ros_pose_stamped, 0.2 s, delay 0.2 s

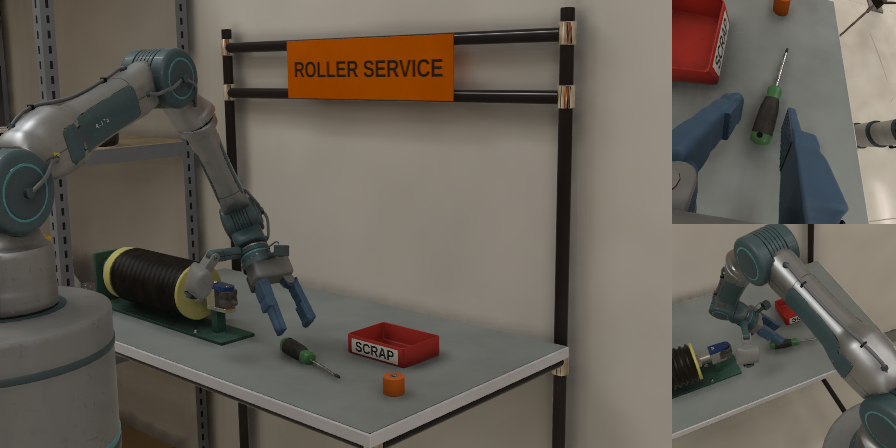R 562 -183 64, -36 -53 -77, -83 56 0, 50. Base. Camera -959 -972 573, 90 40 -18, 40 -92 -2
pose: {position: {x: 0.5622, y: -0.1834, z: 0.0645}, orientation: {x: 0.444, y: -0.829, z: 0.158, w: 0.300}}
gripper: {position: 0.0500}
base: {forward: 0.0000, left: 0.0000, turn_left: 0.000}

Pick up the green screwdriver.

pose: {position: {x: 0.5642, y: -0.1850, z: 0.0266}, orientation: {x: 0.440, y: -0.831, z: 0.157, w: 0.300}}
base: {forward: 0.0002, left: 0.0000, turn_left: 0.000}
